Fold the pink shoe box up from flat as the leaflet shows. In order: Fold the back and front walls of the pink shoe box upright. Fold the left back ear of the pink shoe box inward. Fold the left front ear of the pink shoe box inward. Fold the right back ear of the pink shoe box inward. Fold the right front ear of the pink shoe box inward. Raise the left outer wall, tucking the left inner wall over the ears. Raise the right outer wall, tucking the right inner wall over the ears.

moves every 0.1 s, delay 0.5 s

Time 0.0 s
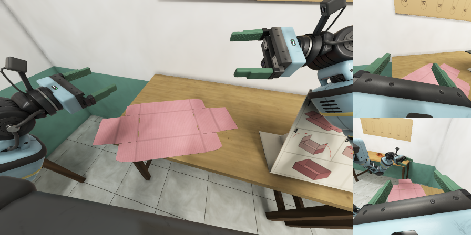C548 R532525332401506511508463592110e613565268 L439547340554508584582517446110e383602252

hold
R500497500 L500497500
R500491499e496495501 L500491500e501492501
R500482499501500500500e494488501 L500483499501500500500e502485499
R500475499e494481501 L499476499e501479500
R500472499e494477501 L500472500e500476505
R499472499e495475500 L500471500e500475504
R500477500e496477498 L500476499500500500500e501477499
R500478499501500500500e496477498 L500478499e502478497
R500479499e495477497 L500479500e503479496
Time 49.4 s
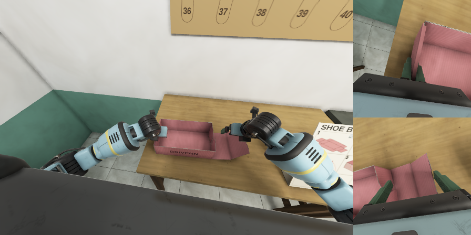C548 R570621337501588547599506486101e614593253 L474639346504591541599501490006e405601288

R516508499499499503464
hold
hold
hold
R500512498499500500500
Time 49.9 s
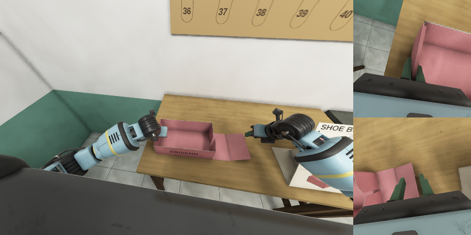C548 R591623336493589544599513490029e625586242 L474639346504591541599501489006e405601288

R501523496499501501500
R501530496500501502500
R501531497500501503500
R501529498500501503500
R499524500501500504500
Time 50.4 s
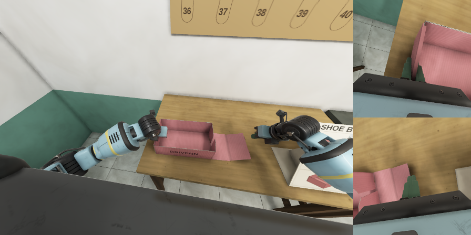C548 R594625336491589544598515491000e626585240 L474639346504591541599500489006e405601288

R489514502501500510500
R479503503501500515500
R473490503502500516500
R470481503502500515500
R466476503501500513500
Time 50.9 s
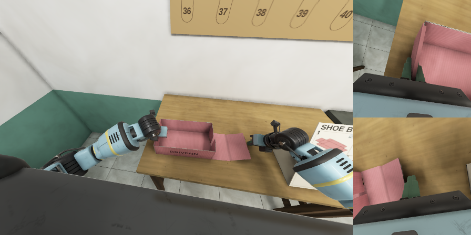C548 R594639334488589543598518489000e625590237 L474639346504591541599501489006e405601288

R474470505501500509500
R476467504501500507500
R475470503501500506517
R472472504501500506500
R470476505500500507540
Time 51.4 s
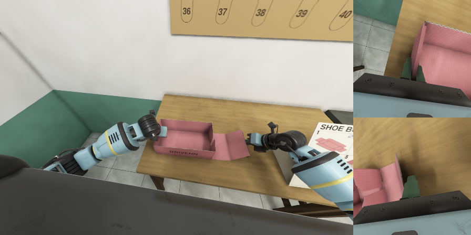C548 R582637335466582546590543490000e623592236 L474639346504591540599500489006e405601288

R466482505500500507500
R463490505501500505527
R461498505501500503500
R462505505500500501507
R466511504
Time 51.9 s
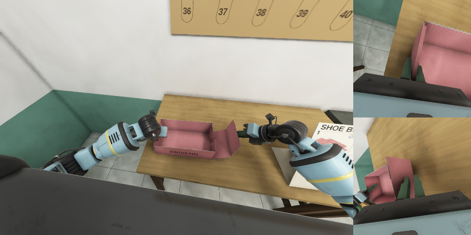C548 R570621336457577547584553491012e621593240 L474639346504591541599500489006e405601288

R469514504500500497504
R477516503499499490500
R485515502498499484500
R491516501497500482500
R495517501497500481496
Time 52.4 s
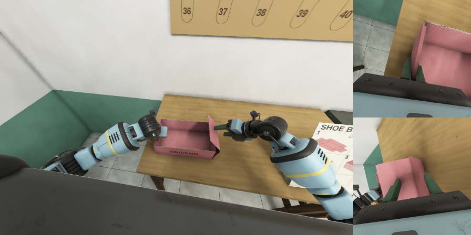C548 R548617339451573548580560491060e613598247 L474639346504591541599500489006e405601288

R498517501498500481500
R500516500498500482485
R503516500498500482500
R503516500498500484490
R506513500498500486483
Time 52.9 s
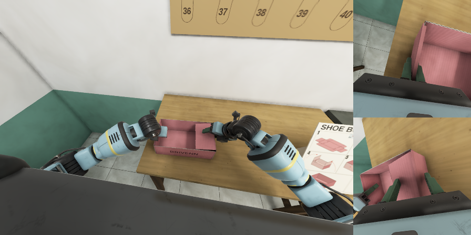C548 R539624340466582546590543490064e604600256 L474639346504591541599500489006e405601288

R506510499498499489476
R505505499499499494500
R502502499499500499491
R503499499
R501496499500500500497
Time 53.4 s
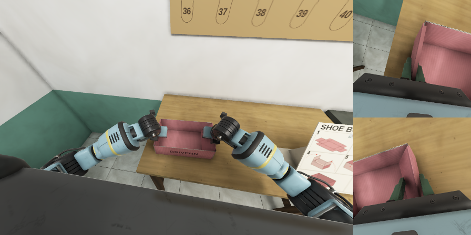C548 R540633340499590543599507488031e597599264 L474639346504591541599501490006e405601288

R501496500500500500500
hold
hold
R501500501
R501501501500501500490
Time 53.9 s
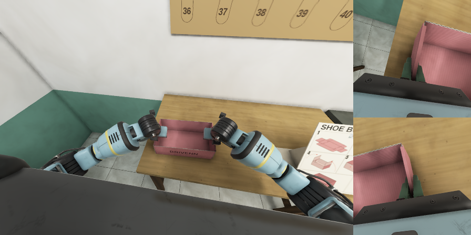C548 R543634339505591542599500489006e597598265 L474639346504591540599500489006e405601288

R501507501
R502513501
R502518501
R502522501500501498500 L502505501502500499500
R500501501500500500500 L500501501500500500500
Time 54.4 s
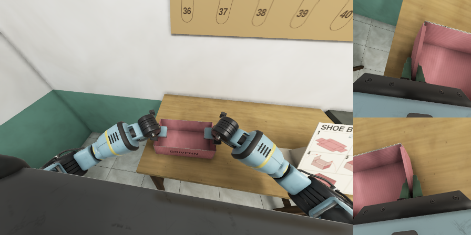C548 R544633339504591542599500490005e597598265 L474639346505591540599499489006e405601288

hold
hold
hold
hold
R501515499499501499500
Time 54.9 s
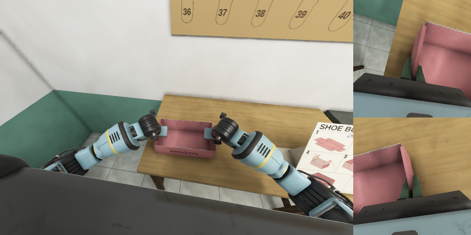C548 R544635341503591542600501490005e598598266 L474639347504591540599500489006e405601289

R501527499
R502530498
R502530498498502498500
R502527497496502499509
hold
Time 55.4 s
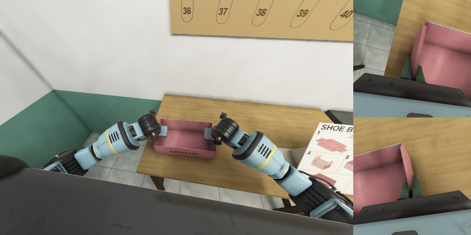C548 R544634340503591542600501490005e598598265 L474639346504592539599500489006e405600288

R502523498
hold
hold
R501505501501501499533 L501497502501500500534
R500495500499500500537 L501492503501500500538
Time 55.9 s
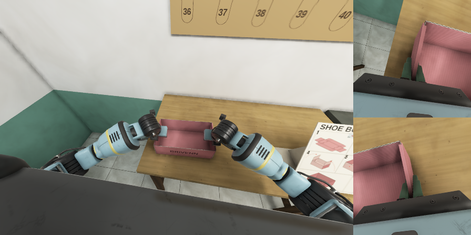C548 R544637340503591542600501490007e598599264 L474639346504592539599500490006e405601289

R499483502 L501483503
R499473501503500500515 L500476500501500500530
R500467500e508482511 L500468498e495482514
R501461501501500500511e510477514 L499461499500501500512e492473520
R504457501502498500500e512476512 L496457500501503499500e489473517
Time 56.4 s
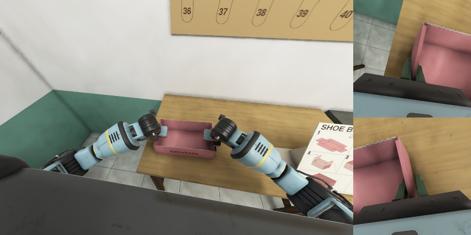C548 R544638338503593536600500490028e597599265 L474638346504592539599500490013e405600288

R507458499504495501509e520474507 L492460499503506499509
R513466497507491501500e528477496 L486467499506510498500
R518479495508487501507 L482479499508513497507
R520490494509485502500 L480490498509515497500
R521494495510485502507 L480494499510515497507
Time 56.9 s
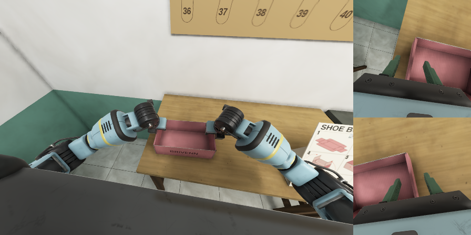C548 R544621339503592538600501491061e599592270 L474621347505591541599500489061e403593294

R520496495510485501500 L481497499509515497500
R520497495510485501506 L481498499509515497506
R519497494510486502500 L480497499509515497500
R517497495509488502500 L483498498508513497500
R510499497506493501500 L490499499505507498500
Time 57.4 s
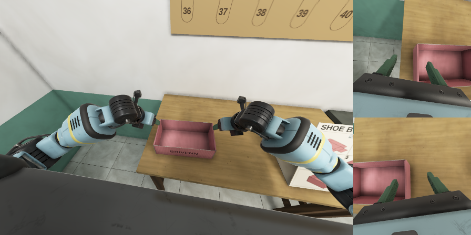C548 R552608337491586551599503512083e614583265 L465608346519584550594499467083e389585291

L497500499
hold
L500501501500500500500
L500501500
hold
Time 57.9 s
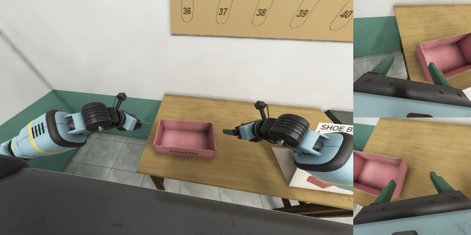C548 R562605334476575561593500536090e628578247 L456607345537574556583501444090e370576277

hold
hold
R501500500
hold
hold
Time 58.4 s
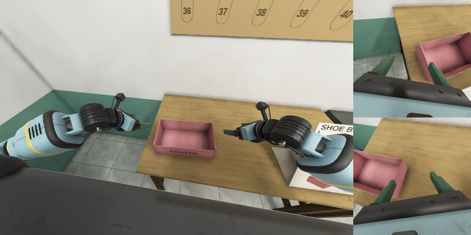C548 R562606334475575562593500537090e629577245 L456606345538574556583501444090e369575276

hold
hold
hold
hold
hold
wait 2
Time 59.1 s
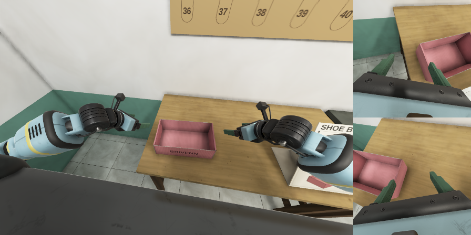C548 R562605334475575562593501537090e629577245 L456607345537574556583501444090e369575276

hold
hold
hold
hold
hold
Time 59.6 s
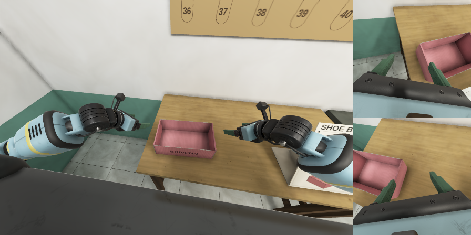C548 R562605334475575562593501537090e629577245 L456607345537574556583501444090e369575276

done
